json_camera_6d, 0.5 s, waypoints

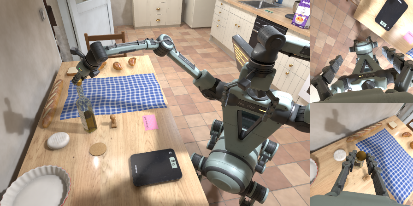R -351 -109 912, -59 32 74, 55 -51 66, 31. L 289 31 646, 0 79 61, -83 -34 44, 116. Camera 1579, 0 -79 -61
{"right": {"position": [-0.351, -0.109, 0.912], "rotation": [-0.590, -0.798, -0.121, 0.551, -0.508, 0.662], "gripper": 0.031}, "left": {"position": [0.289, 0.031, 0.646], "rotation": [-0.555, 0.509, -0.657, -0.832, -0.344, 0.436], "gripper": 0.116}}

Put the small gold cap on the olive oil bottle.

{"right": {"position": [-0.353, -0.111, 0.914], "rotation": [-0.586, -0.801, -0.126, 0.555, -0.509, 0.658], "gripper": 0.021}, "left": {"position": [0.289, 0.031, 0.646], "rotation": [-0.556, 0.509, -0.657, -0.831, -0.344, 0.436], "gripper": 0.116}}
